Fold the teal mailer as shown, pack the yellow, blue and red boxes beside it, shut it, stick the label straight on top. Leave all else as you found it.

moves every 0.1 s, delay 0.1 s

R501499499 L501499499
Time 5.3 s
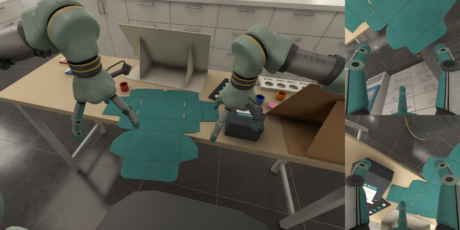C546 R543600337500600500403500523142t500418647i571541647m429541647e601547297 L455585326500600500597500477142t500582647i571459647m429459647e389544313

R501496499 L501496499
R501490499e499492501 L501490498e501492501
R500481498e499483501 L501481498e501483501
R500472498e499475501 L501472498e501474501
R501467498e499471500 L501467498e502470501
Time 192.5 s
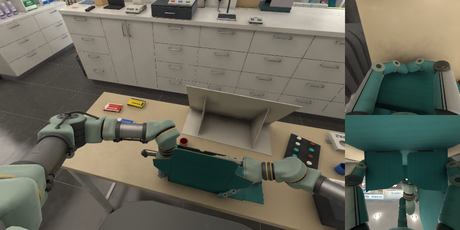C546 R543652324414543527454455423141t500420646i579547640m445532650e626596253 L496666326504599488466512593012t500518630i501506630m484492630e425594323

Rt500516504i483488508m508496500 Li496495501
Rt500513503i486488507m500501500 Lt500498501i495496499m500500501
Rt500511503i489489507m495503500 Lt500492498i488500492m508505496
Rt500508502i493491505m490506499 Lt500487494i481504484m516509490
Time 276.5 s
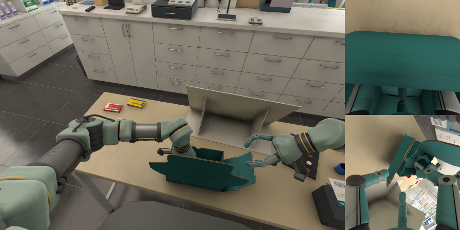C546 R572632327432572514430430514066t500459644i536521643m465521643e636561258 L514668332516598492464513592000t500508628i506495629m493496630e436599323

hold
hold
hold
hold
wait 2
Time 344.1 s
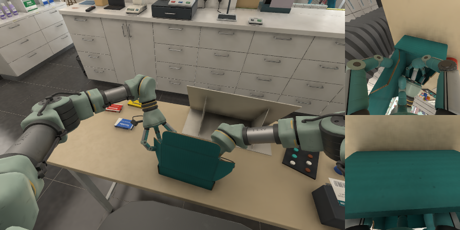C546 R526667333471596503428481433003t500491630i507506631m491506632e592571301 L491638341527577442490562578045t500530632i527485633m474485633e424583328

Rt500490509 L527494497500513486500
R500511496499499501500t500489509 L525493492499512484500
Ri508497506 L522492487498510483500
Rt500488510 L520493484498509482500
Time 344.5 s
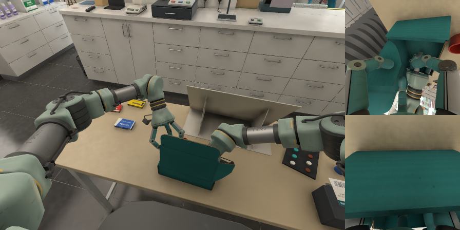C546 R525667332471596503429481432003t500491631i507506632m491506632e592571301 L500636338532571437514562577043t500530632i524486631m474485633e429584329

Ri509497505 L518493481498509482500
R500512497t500488510i510497505 L517494479498509482500i499499500
Rt500487510 L516494478498508483500i500499501
L515496477498507484500
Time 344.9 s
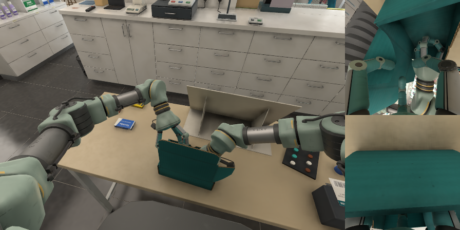C546 R525667332471596503429481432003t500491631i507505632m491506632e592571301 L506633331539562432536558573042t500530632i522486631m474485633e429589327

Rt500486511i511497506 L514496476499507484500i501498502
Ri511498505 L512497477499506485500i502498502
Ri512498505 L508498484
Rt500485511 L504499492499501495500i502499501
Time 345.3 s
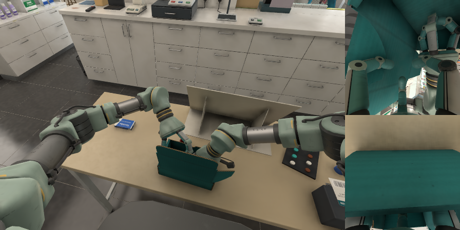C546 R525667333471596503429481432004t500491631i508505632m491506632e592571301 L511632324544554428551551569043t500530632i524485632m474485633e429594325

Ri512498505 Li502499501
Rt500484512
Ri512499506 Li502499500
hold
Rt500483512i512500506
Li502499501
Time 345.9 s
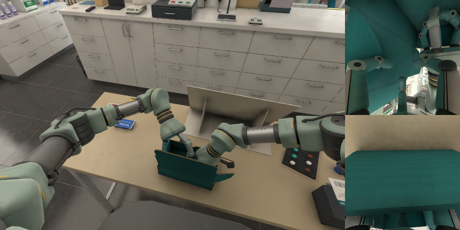C546 R525667333471596503429481432005t500490632i510504632m491506632e592571301 L511632323545553428552551569044t500530632i526485633m474485633e428595325

Rt500482512
Ri512501506 Li503499501
hold
Rt500481512i511502506
hold
hold
Rt500480513i511503507 Li502498501
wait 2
Ri511504506
Rt500480512
Rt500479512
Ri510505506
Ri510505507 L499500501500499501500
L495501510500497506500
Rt500479512i510506507 L490502519501495512500
L486502526501493517500
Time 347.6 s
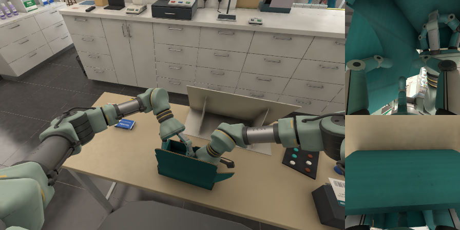C546 R525667333471596503429481432005t500490632i510504632m491506632e592571301 L510633326543556429546554571045t500530632i527484633m474485633e429593326

L484503526501492518500i500499500
Ri509507507 L483504524502491519500
Rt500478511 L483505521502491518500
L482505519502491518500
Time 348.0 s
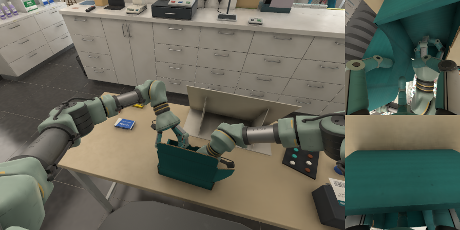C546 R525667333471596503429481432005t500490632i510504632m491506632e592571301 L503634335537566435525561575045t500530632i527484633m474485633e429586328

L481506516502491518500i499500500
Rt500487507i504505504 L479505513502490517500i499501500
Rt500498501i497501499m503498498 L478504510502490516500
Rt500502499i494498496m506496496 L478501508501492510500e489497498
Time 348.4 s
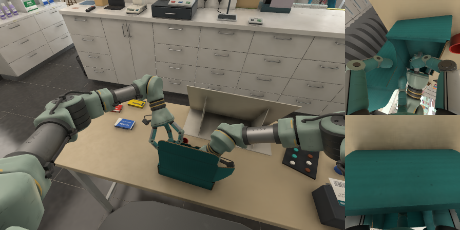C546 R525667333471596503429481432005t500490630i510505631m491505632e592571301 L496637340529574440503562578045t500530632i526484633m474485633e427583329

Rt500504498i491495494m509495493 L479497506501496505500
Rt500503500i493495496m507496495 L480493505
Rt500501501i495496498m505497497 L481492505
Rt500500502i497497499m504497498 L487494503
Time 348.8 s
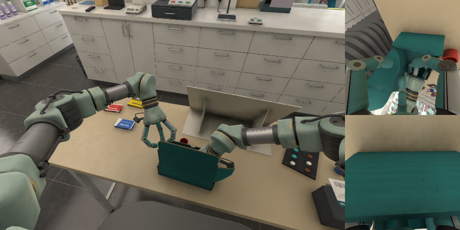C546 R526668333472596504429482432000t500493628i506504629m494504630e592572301 L488636342528576442497561579044t500530632i526485633m474485633e422581328

Ri498498500m503498499
Rt500499502i499499500m502499499 L499499500
Rt500498503i500499501m501499500
Rm500500501
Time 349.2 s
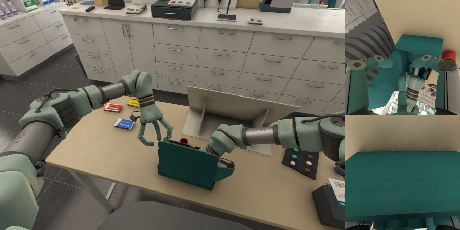C546 R526668333472596504429482432000t500493629i506504629m493504630e592571301 L487635343528576442498561579044t500530632i526485633m474485633e421581328

Rt500497503i501500502m500500501
Rm500500501
R499507495t500496503i503501502m499501500 L505495507501498502500t500494500i492505500m507505500
R499502495t500491504i508503503m494503501 L514488520503493507500t500490500i489506500m510506500
R499493495t500485504i513507503m489506501 L523484529505488510500t500488500i489506499m510506500
R500481496t500484505i514507503m488507501 L529486528507486512500t500490500i489506499m511506499
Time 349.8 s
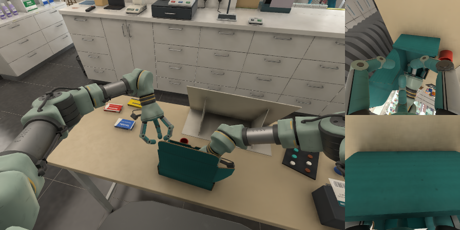C546 R526668332472596503429481432006t500490629i509505630m489506632e592571300 L490633347527579445491560580028t500523632i519489633m481489633e426577330

R501469498t500486505i511506502 L531493519507485512500t500492500i495503500m505503500
R500459498t500493501i505503500 L531500509508485513500t500493500i496503500m504503500
R500456497t500499499e507470500 L529508499507485513500t500498500i497502500m503502500
R500455497e504469501 L527514491508486513500t500501499i499501499m501501499
